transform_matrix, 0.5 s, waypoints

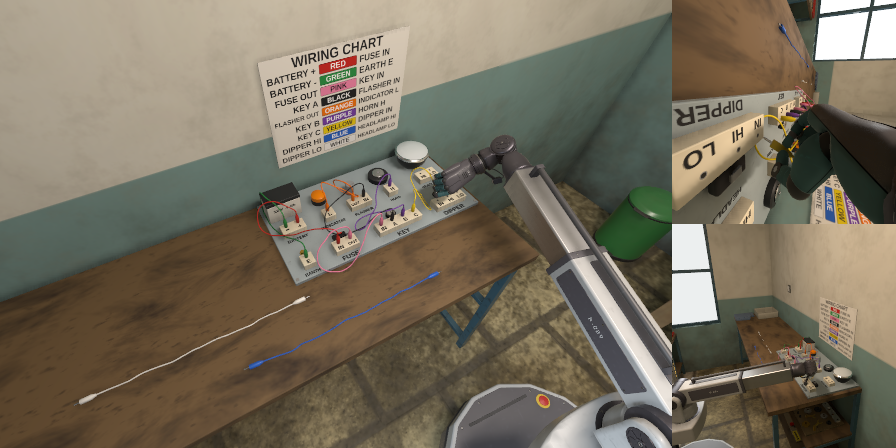R 809 38 75, 64 36 -68, -49 87 0, 0, tips 18 37 104, 20 56 103, 7 33 70, -8 29 64, -17 31 56. Base. Camera 187 615 841, 61 -23 -76, -38 -92 -3
matrix: -0.589 -0.492 0.641 0.809 -0.335 0.871 0.360 0.038 -0.735 -0.003 -0.678 0.075; gripper: 0.000; thumb: 0.018 0.037 0.104; index: 0.020 0.056 0.103; middle: 0.007 0.033 0.070; ring: -0.008 0.029 0.064; little: -0.017 0.031 0.056
base: 0.000 0.000 0.000

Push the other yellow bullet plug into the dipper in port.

matrix: -0.580 -0.497 0.646 0.813 -0.330 0.868 0.372 0.047 -0.745 0.003 -0.667 0.062; thumb: 0.019 0.044 0.100; index: 0.020 0.052 0.101; middle: 0.007 0.032 0.070; ring: -0.008 0.029 0.063; little: -0.016 0.031 0.057
